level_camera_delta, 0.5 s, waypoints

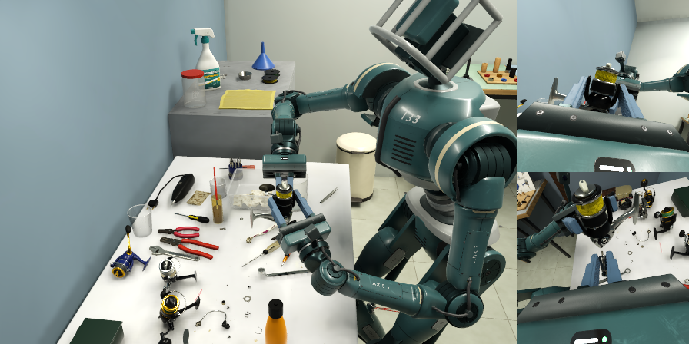R 50 641 994, -3 55 -84, -100 1 4, 14. L 47 599 934, -41 -44 80, 90 -5 44, 56. Base. Camera 1609, -1 49 87, 100 2 0

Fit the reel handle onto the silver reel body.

R488500495500475503487 L500499500500500500491 B500500500
